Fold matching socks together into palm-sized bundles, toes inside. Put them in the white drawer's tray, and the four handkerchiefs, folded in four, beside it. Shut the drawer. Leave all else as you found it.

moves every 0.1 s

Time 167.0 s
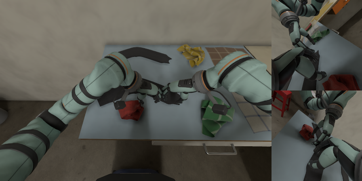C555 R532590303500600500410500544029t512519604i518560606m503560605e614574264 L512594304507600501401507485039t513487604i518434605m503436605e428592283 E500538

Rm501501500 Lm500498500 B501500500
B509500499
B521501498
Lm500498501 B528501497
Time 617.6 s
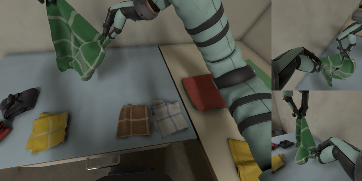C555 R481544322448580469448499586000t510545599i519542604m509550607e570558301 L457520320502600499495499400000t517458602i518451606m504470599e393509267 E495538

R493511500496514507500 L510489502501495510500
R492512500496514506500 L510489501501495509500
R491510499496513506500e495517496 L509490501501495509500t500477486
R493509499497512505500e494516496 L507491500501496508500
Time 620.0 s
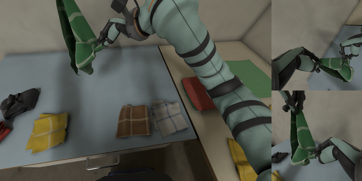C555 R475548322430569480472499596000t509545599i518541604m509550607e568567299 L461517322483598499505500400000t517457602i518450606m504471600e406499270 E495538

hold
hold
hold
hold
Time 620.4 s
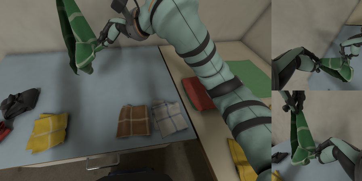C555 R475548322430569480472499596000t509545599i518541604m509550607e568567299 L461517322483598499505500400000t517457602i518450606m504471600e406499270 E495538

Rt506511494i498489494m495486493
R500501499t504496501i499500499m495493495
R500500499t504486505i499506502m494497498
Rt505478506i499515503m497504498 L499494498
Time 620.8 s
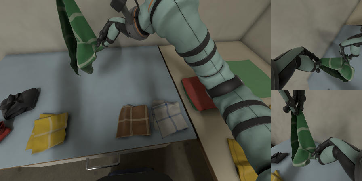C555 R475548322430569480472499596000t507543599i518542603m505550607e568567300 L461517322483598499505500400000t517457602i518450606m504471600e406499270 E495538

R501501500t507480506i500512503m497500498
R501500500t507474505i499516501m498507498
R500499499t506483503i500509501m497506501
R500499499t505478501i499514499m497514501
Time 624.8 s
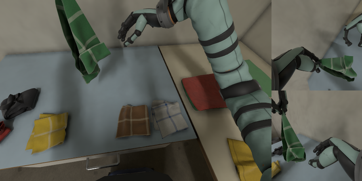C555 R492546329435569469457500590024t512521605i518558606m503557605e579567297 L461516321483599499505500400000t517457602i517451606m504471600e406499269 E495538

hold
hold
hold
hold
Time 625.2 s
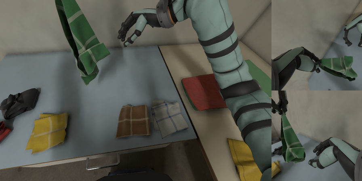C555 R492546329435569469457500590024t512521605i518558606m503557605e579567297 L461516321483599499505500400000t517457602i517451606m504471600e406499269 E495538

hold
hold
hold
hold
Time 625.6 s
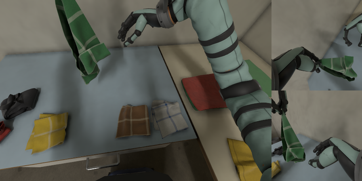C555 R492546329435569469457500590024t512521605i518558606m503557605e579567297 L461516321483599499505500400000t517457602i517451606m504471600e406499269 E495538

hold
hold
R497498500498498499500t500499500m500501501
R494497501496496498500i500501500
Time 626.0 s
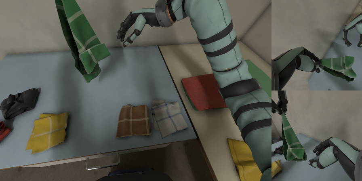C555 R491546329437569466455503589024t512521605i518558606m503558605e578567297 L461516321483599499505500400000t517457602i517451606m504471600e406499269 E495538

R490496501495495498500m500501500e485494506
R487496502494494498500t500499500m500501500
R484496503493494497500
R483496503493494497500t500498500i500501500
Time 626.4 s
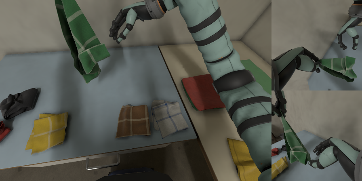C555 R485545330443567453447514584026t512520605i518559606m503559605e571562300 L461516321483599499505500400000t517457602i517451606m504471600e406499269 E495538

R485496502494495498500
R486496501495496498500
R489497500497497499500
R493500498499499499500
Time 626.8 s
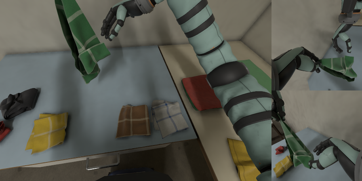C555 R480544331448565445443521579028t512519605i518559606m503559605e564557302 L461516321483599499505500400000t517457602i517451606m504471600e406499269 E495538

R495502496
R494504494
R495505493
R495506492
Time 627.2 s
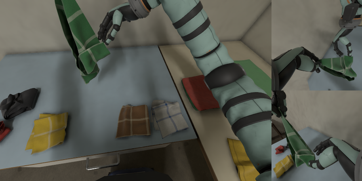C555 R477547329448566446443521580028t512519605i518560606m503559605e563558302 L461516321483599499505500400000t517457602i517451606m504471600e406499269 E495538

R496506492
R497505493
R498504495
R499502496
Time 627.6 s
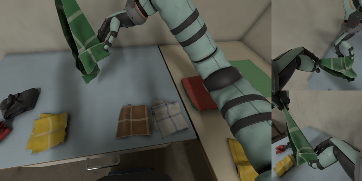C555 R476550326448566446443521580028t512519605i518560606m503559605e563561301 L461516321483599499505500400000t517457602i517451606m504471600e406499269 E495538

R500500497
hold
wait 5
Rt500502500i500498500m500498500
Rt501503500i500497500m500499500
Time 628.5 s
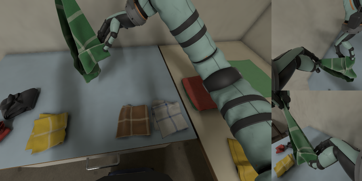C555 R476550326448566446443521580026t512520605i518559606m503558605e563561301 L461516321483599499505500400000t517457602i517451606m504471600e406499269 E495538

Rt500501500i500498500
Rt500502500i500498500m500499500
Rt500502499i500498499
Rt500503500i500498500m500497500
Ri500498500m500499500
Rt500499500i500500501m500499500
Rt500501500i500499500m500499500
Rt500502500i500498500m500498500
Rt500503500m500497500
Rt500501500i500497500m500499500
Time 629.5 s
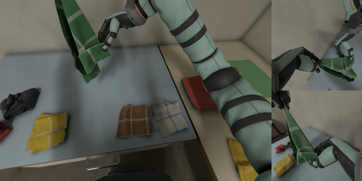C555 R476550326448566446443521580016t513525604i518553606m503554605e563561301 L461516321483599499505500400000t517457602i517451606m504471600e406499269 E495538

Rm500499500
Rm500499500
Rt500502499i500498499
Rt500503500i500498500m500497500
Rt500501500i500498500m500499500
Ri500498500
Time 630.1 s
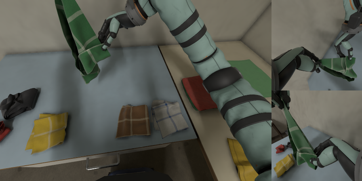C555 R476550326448566446443521580012t513527604i518550606m503551605e563561301 L461516321483599499505500400000t517457602i517451606m504471600e406499269 E495538

Rt500502501i500499500m500498500
Rt500504500i500498500m500496500
Rt500501500m500499500
Rt500502499i500496499m500498499
Rt500502499
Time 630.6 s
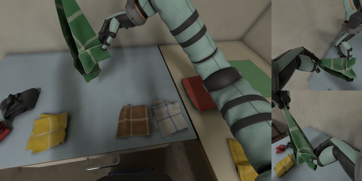C555 R476550326448566446443521580007t513529604i518547605m503549605e563561301 L461516321483599499505500400000t517457602i517451606m504471600e406499269 E495538

hold
hold
hold
R501501499
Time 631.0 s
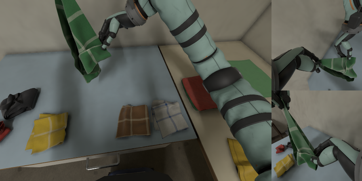C555 R476550326448566446443521580004t513531604i518545605m503548605e563561301 L461516321483599499505500400000t517457602i517451606m504471600e406499269 E495538

R502504499
R502505499
R502505499
R502505499
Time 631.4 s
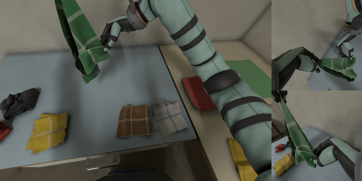C555 R476553326448566446443521580004t513531604i518545605m503548605e564563301 L461516321483599499505500400000t517457602i517451606m504471600e406499269 E495538

R502505499
R502505499
R502505499
R502505499e497508498
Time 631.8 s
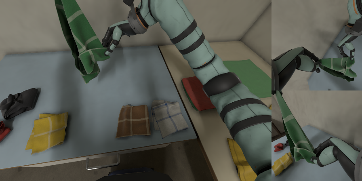C555 R477556326448566446443521580004t513531604i518545605m503548605e565565300 L461516321483599499505500400000t517457602i517451606m504471600e406499269 E495538

R502504499
R501502499
hold
hold
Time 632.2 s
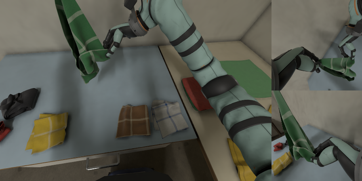C555 R477557326448566446443521580004t513531604i518545605m503548605e565567300 L461516321483599499505500400000t517457602i517451606m504471600e406499269 E495538

hold
hold
hold
hold
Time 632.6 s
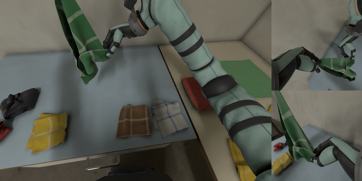C555 R477557326448566446443521580004t513531604i518545605m503548605e565567300 L461516321483599499505500400000t517457602i517451606m504471600e406499269 E495538

hold
hold
hold
hold
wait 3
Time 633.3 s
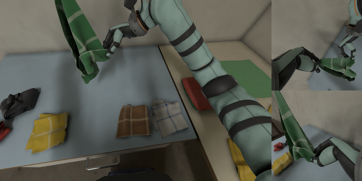C555 R477557326448566446443521580004t513531604i518545605m503548605e565567300 L461516321483599499505500400000t517457602i517451606m504471600e406499269 E495538

hold
hold
hold
hold
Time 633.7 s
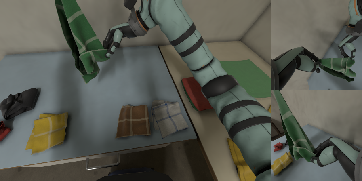C555 R477557326448566446443521580004t513531604i518545605m503548605e565567300 L461516321483599499505500400000t517457602i517451606m504471600e406499269 E495538

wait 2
R501501499
R501504499
R501505498
R501505498
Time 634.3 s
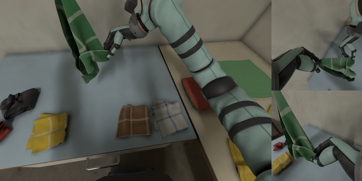C555 R478559326448566446443521580004t513531604i518545605m503548605e565569299 L461516321483599499505500400000t517457602i517451606m504471600e406499269 E495538

R501505499
R501505499
R501504499
R501504499
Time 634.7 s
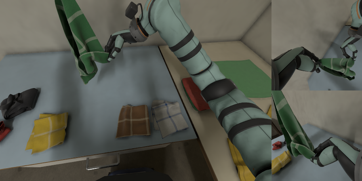C555 R478562326448566446443521580004t513531604i518545605m503548605e566571299 L461516321483599499505500400000t517457602i517451606m504471600e406499269 E495538

R501505498
R501505498
R501504499
R501503499
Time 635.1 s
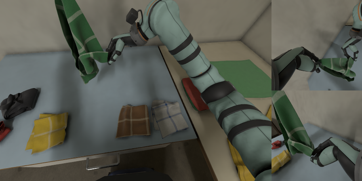C555 R478564326448566446443521580004t513531604i518545605m503548605e566573298 L461516321483599499505500400000t517457602i517451606m504471600e406499269 E495538

R501502499t500500501i500500501m500499501
Rt500502501i500497501m500496501
Rt500503501
Rt500504500i500496500m500494500
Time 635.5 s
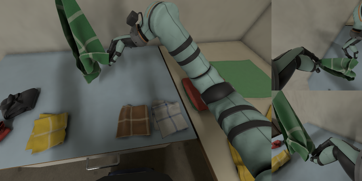C555 R478565326448566446443521580001t513532605i518544606m503546606e567573298 L461516321483599499505500400000t517457602i517451606m504471600e406499269 E495538

Rt500505500
Rt500503499i500497499m500498499
Rt500503499m500499499
hold
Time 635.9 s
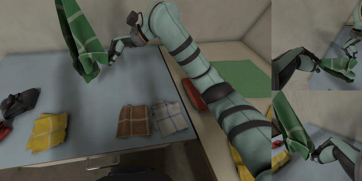C555 R478565326448566446443521580000t513533605i518542605m503542605e566573298 L461516321483599499505500400000t517457602i517451606m504471600e406499269 E495538

Rt500504499m500499500
hold
hold
hold
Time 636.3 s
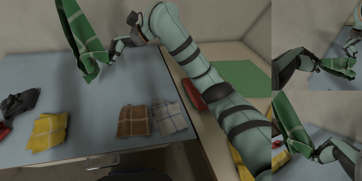C555 R478565326448566446443521580000t512534605i518542605m503541605e567573298 L461516321483599499505500400000t517457602i517451606m504471600e406499269 E495538

Rt501503499
hold
hold
hold
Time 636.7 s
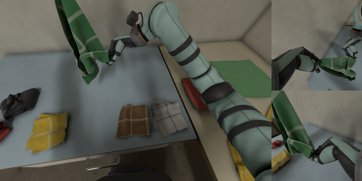C555 R478565326448566446443521580000t513534605i518542605m503541605e567573298 L461516321483599499505500400000t517457602i517451606m504471600e406499269 E495538

hold
hold
hold
hold
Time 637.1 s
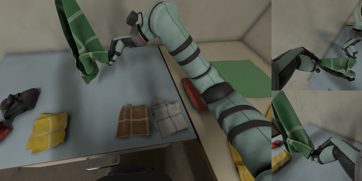C555 R478565326448566446443521580000t513534605i518542605m503541605e567573298 L461516321483599499505500400000t517457602i517451606m504471600e406499269 E495538

hold
hold
hold
hold
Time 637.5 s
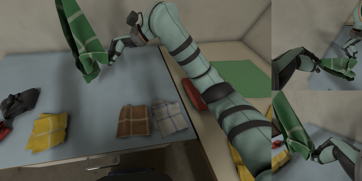C555 R478565326448566446443521580000t513534605i518542605m503541605e567573298 L461516321483599499505500400000t517457602i517451606m504471600e406499269 E495538

hold
hold
hold
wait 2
R503497499
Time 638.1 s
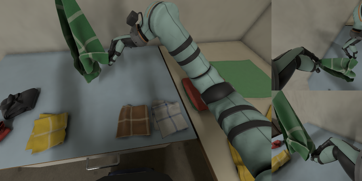C555 R478565326448566446443521580000t513534605i518542605m503541605e567573298 L461516321483599499505500400000t517457602i517451606m504471600e406499269 E495538

R505496501t500502499i499500500m500501500
R508494502t500499500i500506501m500505500
R510492503t501500500i500503500m500504500
R511491503t500495500i500507500m500508500
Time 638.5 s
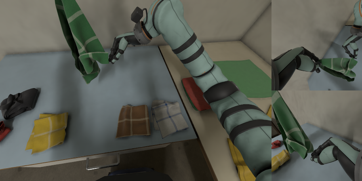C555 R481563328448566446443521580000t512533605i517543606m503544605e569572298 L461516321483599499505500400000t517457602i517451606m504471600e406499269 E495538

R511490503t500499500i500505501m500502501
R509489503t500495500i500508500m500506501
R506489502t500499500i500503499m500501500
R503489500498500501500t500495500i500504499m500505500
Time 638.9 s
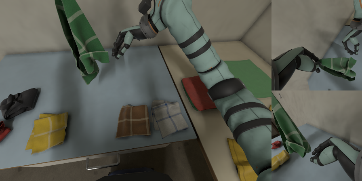C555 R485560329448566446443521580008t512529605i517549606m503550606e571569298 L461516321483599499505500400000t517457602i517451606m504471600e406499269 E495538

R501488498495501503500t500499500i500501500m500501500
R500487496493502504500t500496500i500504500m500504500
R500487494493502504500t500498500i500502500m500502500
R500488494492502504500t500496500i500503500m500503500e497501500
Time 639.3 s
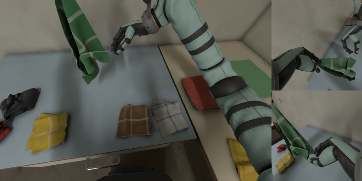C555 R485554328443558441444525579014t512526605i517552605m503553605e572567299 L461516321483599499505500400000t517457602i517451606m504471600e406499269 E495538

R499489494492502504500t500498500m500501500
R499492494493502503500t500497500i500503500m500502500 Lt500477485
R499494494495501502500
R498497494
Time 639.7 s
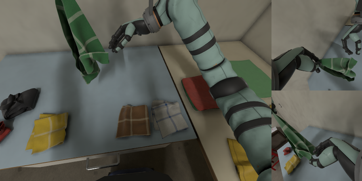C555 R485551326439549437445531577019t512524605i517555605m503555606e571568299 L461516321483599499505500400000t517457602i517451606m504471600e406499269 E495538

R497500493499500501500
R496501493
R495502494
R495503494
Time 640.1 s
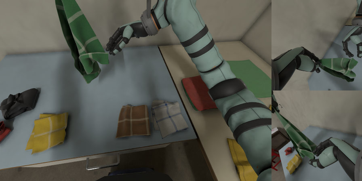C555 R483552323439547437444531577020t512523605i518556605m503555606e571569298 L461516321483599499505500400000t517457602i517451606m504471600e406499269 E495538

R495503493
R495503494
R496502495
R497501496
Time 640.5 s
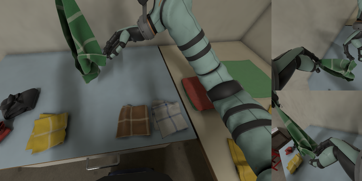C555 R480554321439547437444531577020t512523605i518556605m503555606e570571298 L461516321483599499505500400000t517457602i517451606m504471600e406499269 E495538

R498501497
hold
hold
hold
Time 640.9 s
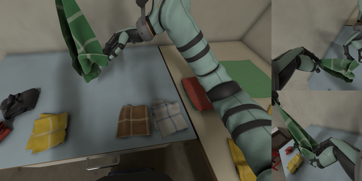C555 R480555321439547437444531577020t512523605i518556605m503555606e570571298 L461516321483599499505500400000t517457602i517451606m504471600e406499269 E495538

hold
hold
hold
hold
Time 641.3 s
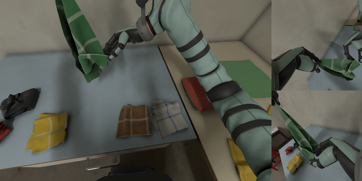C555 R480555321439547437444531577020t512523605i518556605m503555606e570571298 L461516321483599499505500400000t517457602i517451606m504471600e406499269 E495538

hold
hold
hold
hold
